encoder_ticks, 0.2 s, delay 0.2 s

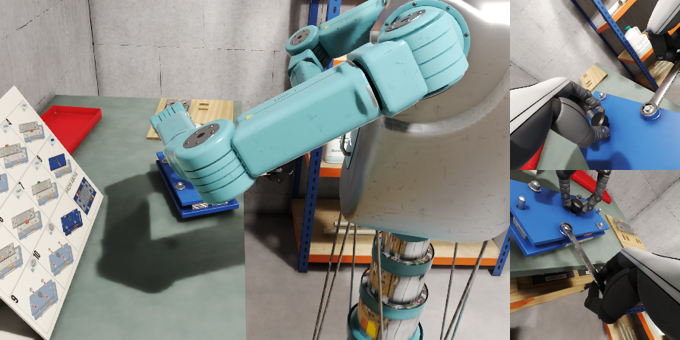R joints 64 12 -111 117 28 -112 141, 312 -57 42, 0 0 -100, 86 -51 0, 0, tips 18 40 106, 19 50 107, 7 45 63. L joints 61 27 -81 83 89 -32 -36, 484 -5 77, 7 -25 -97, -26 93 -26, 21, tips 16 -28 124, 25 -63 125, 5 -65 125. Torso joints 374. Base. Camera 52 929 635, 26 -84 -49, -95 -32 5
2776,2185,788,3377,2370,776,3652,0,18,40,106,19,50,107,7,45,63,2741,2360,1128,2991,3063,1679,1642,21,16,-28,124,25,-63,125,5,-65,125,374,0,0,2048

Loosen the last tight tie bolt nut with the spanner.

2765,2059,799,3261,2468,734,3771,0,18,48,102,21,43,102,7,45,64,2731,2301,1193,2855,3245,1524,1335,7,20,-65,107,21,-43,118,5,-47,117,376,0,0,2048
